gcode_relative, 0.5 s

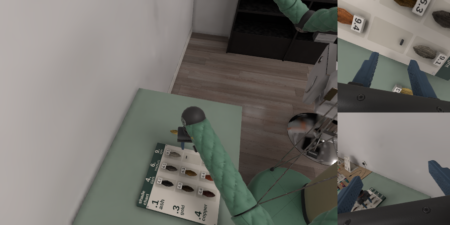R 751 -421 578, 62 78 -9, 76 -63 -14, 110. L 704 181 81, -1 0 -100, 97 23 -1, 50. Base. Camera 647 667 916, 19 -60 -78, -96 -29 -1

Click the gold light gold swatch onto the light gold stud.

T2 G91 G1 X35.0 Y-65.7 Z0.1 A0.0 B-0.2 C41.9 S50.0
